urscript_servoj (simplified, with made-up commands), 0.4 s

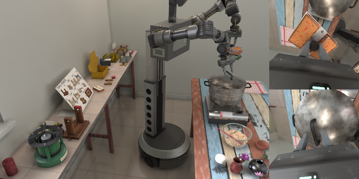R joints 109 -1 -114 97 -56 -3 50, 542 44 1109, 29 18 -94, -62 -72 -33, 45. L joints 134 36 -120 118 -72 30 -72, 461 270 1250, 0 0 -100, -86 -51 0, 29. Torso joints 876. Base. Camera 1014 -1560 1794, -59 66 -46, 76 65 -4
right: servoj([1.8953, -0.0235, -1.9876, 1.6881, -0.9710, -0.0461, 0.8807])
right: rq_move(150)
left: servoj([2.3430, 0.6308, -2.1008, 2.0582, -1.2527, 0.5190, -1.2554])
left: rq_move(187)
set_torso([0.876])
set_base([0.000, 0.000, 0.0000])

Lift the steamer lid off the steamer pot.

right: servoj([1.8791, -0.0269, -1.9949, 1.6820, -0.9641, -0.0636, 0.8760])
left: servoj([2.3517, 0.6297, -2.0966, 2.0593, -1.2568, 0.5287, -1.2535])
left: rq_move(255)
set_base([0.000, 0.000, -0.0004])
